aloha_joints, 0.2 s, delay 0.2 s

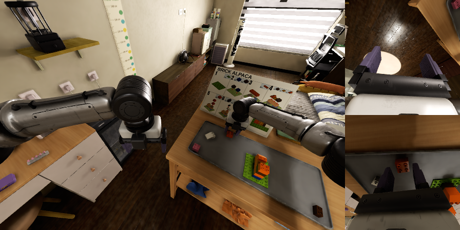R joints 96 36 -114 63 104 -75 50, 660 -329 49, 0 0 -100, -43 -90 0, 46. L joints 107 30 -86 110 108 -97 82, 442 77 252, 0 0 -100, 0 -100 0, 94. Torso joints 296. Base. Camera 242 0 571, 72 0 -69, 0 -100 0
[1.865, 0.515, -1.495, 1.912, 1.887, -1.690, 1.426, 1.00, 1.683, 0.629, -1.982, 1.103, 1.816, -1.305, 0.867, 0.49, 0.296, 0.000, 0.000, 0.000]

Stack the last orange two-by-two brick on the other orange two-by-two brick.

[1.865, 0.515, -1.495, 1.912, 1.887, -1.689, 1.425, 1.00, 1.647, 0.616, -1.980, 1.078, 1.803, -1.290, 0.851, 0.20, 0.296, 0.000, 0.000, 0.000]
